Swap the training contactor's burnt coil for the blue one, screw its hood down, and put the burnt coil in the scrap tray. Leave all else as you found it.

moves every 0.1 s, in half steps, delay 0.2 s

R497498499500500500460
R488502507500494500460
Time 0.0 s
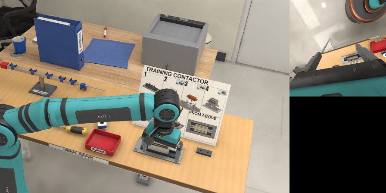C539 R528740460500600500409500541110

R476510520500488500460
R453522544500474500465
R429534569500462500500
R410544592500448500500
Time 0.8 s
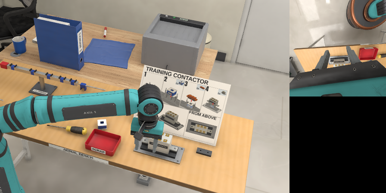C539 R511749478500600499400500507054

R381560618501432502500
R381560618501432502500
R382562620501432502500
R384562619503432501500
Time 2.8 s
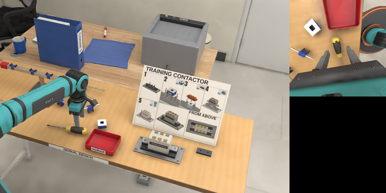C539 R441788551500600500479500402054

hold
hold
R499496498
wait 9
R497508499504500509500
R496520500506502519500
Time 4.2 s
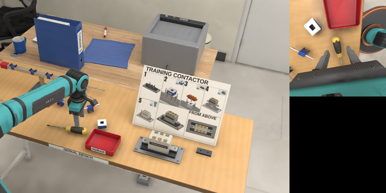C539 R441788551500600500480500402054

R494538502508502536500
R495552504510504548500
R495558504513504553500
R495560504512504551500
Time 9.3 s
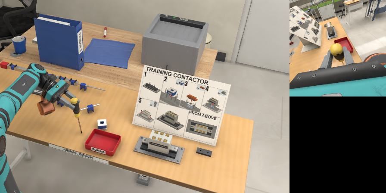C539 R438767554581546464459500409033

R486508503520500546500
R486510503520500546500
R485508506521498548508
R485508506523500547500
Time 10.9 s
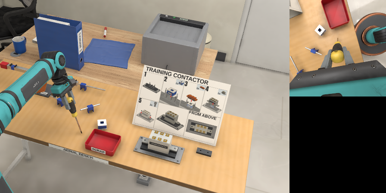C539 R431771557527596488459500409032

hold
R501500497
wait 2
R501478497500500500490
R501456497500506500500
R506428493503536501500
R515412488503572503500
R534414482504604505500
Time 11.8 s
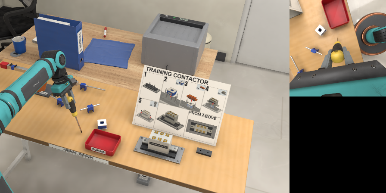C539 R431767557526596488458500409031

R555426476504622505500
R581446470503630503500
R600460465505634502500
R610468463506634500500
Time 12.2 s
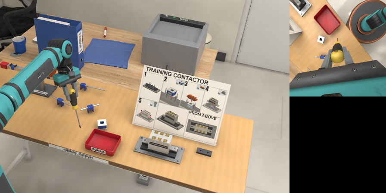C539 R437755554514597479417500444031

R616472462506634500500
R619474463506634498500
R620474465505634496500
R620476467504636494500
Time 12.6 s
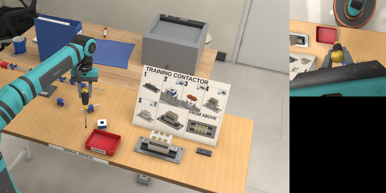C539 R453750549496598479401499514031

R620474467504636494500
R623474468503636492500
R625474468503634492500
R626474469501634491500
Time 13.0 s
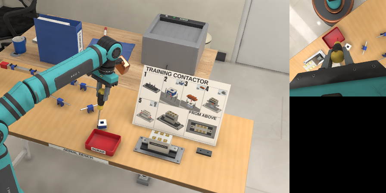C539 R472746544485598489436499577031

R627474467501634491500
R627476469498636490500
R627474467496636491500
R629474466496636491500
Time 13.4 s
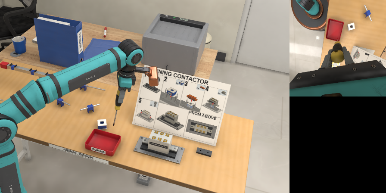C539 R492743539485599501504500600031

R629474466494636491500
R628474464493636494500
R628474464493636494500
R628474464492634497500
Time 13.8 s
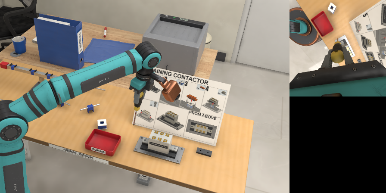C539 R513739534493599507571500571031

R625476463492634497500
R623478462491636499500
R617484464492636501500
R597500468493630503500
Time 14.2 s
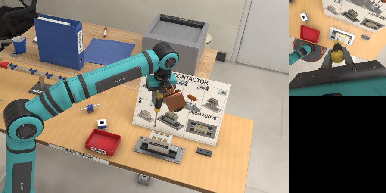C539 R533735529500600506600500505031

R577520476494620502500
R547536483494604502500
R526544490496586501500
R510542494498558501500
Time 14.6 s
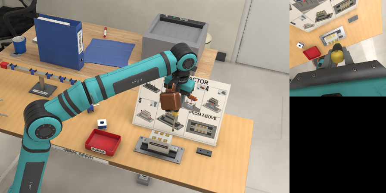C539 R548736524501600502580500439031

R503534497499532503500
R499520498501514502500
R497510499
R497504499500502500500
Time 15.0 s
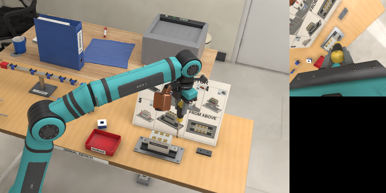C539 R551743523500600500557500418031

hold
hold
hold
R497496499
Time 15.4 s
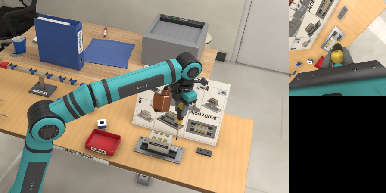C539 R551744523500600500555500417031

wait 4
R496496500
hold
hold
R496510501
R497528503
R497548503
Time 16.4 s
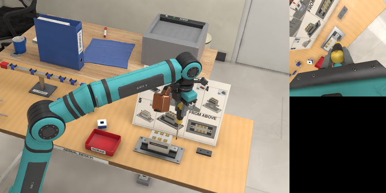C539 R551744523500600500555500417031

R496560501
R496558501
R496550500
R497536499
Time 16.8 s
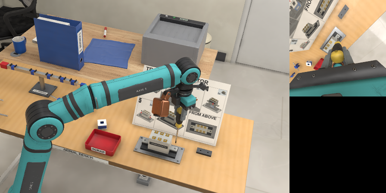C539 R551753524500600500555500417031

R497526499
R497514499
hold
hold
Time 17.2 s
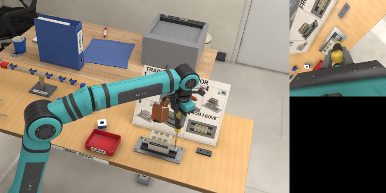C539 R551758524500600500555500417031

hold
hold
R497498499501476502500
R497498497500448500500
R497498497500408500500
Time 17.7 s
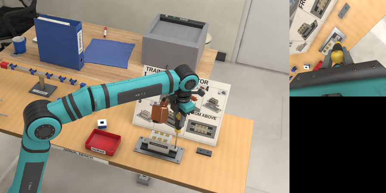C539 R551758524501600500556500417031

R497498499500380500500
R499498498498360501500
R499498498498352501500
R499498498500348500500
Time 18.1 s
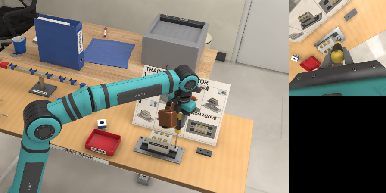C539 R551759523501600500588499452031

R497496499500348500500
R497496499500346500500
R498496501500346500500
R498496501500346500500
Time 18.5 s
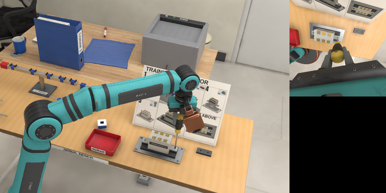C539 R551759523500600500595500532031

R498496501500346500500
R496496501500348500500
R496496501500348500500
R496496501501348502500
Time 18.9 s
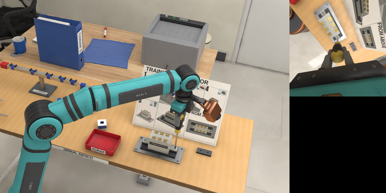C539 R552759524500600500540500592031

R496496501501346502500
R496496500501346502500
R496496500501346502500
R496496500501348502500
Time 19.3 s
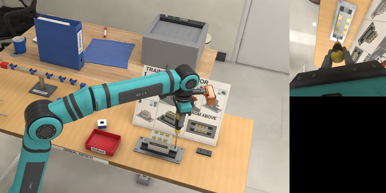C539 R551759524501600499459501591031

R496496500501348502500
R496496500501348502500
R495496498501346502500
R495496498501346502500
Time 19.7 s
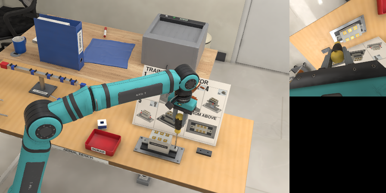C539 R551759524501600500405501531031

R495496498501354502500
R496496500498394501500
R496496500498438501500
hold
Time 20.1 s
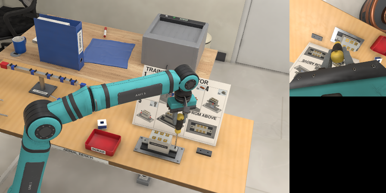C539 R551759524501600500412501452031

R496496500501492502500
hold
hold
R497492499
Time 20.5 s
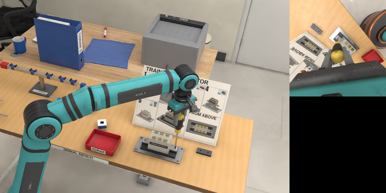C539 R551759524501600500422501438031

R497488499501508502500
R499488498501546502500
R499492498501592502500
R499494498500628500500
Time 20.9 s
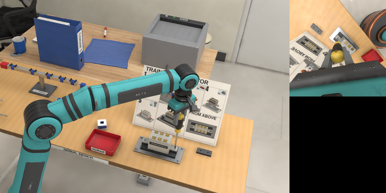C539 R551758524500600500419500442031

R499496498500644500500
R499496498499648498500
R499496498499652498500
R499496498499652498500
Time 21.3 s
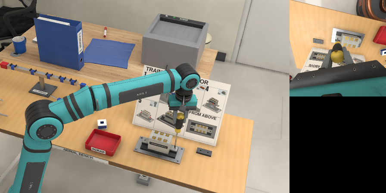C539 R551757524499600500401499510031

R497496499499654498500
R497496497499652498500
R497496497499652498500
R497496497499652498500
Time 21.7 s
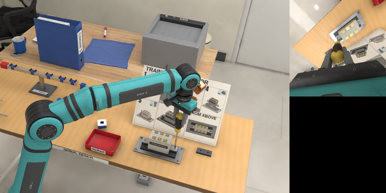C539 R551757524499600500440500580031

R497496497500654500500
R497496497500654500500
R497496497500654500500
R497496497500652500500
